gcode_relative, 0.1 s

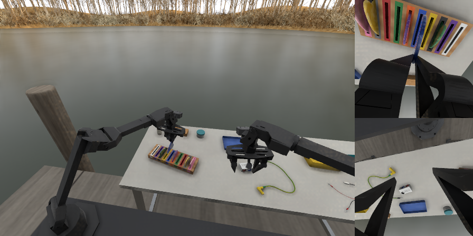R 292 -182 1040, 3 -5 -100, -7 100 -5, 66. L 495 139 965, 17 -5 -99, 28 96 0, 5. Camera -119 14 1526, 83 13 -55, 16 -99 0

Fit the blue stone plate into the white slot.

T2 G91 G1 X6.2 Y21.2 Z-0.5 A0.0 B0.0 C0.0 S0.6
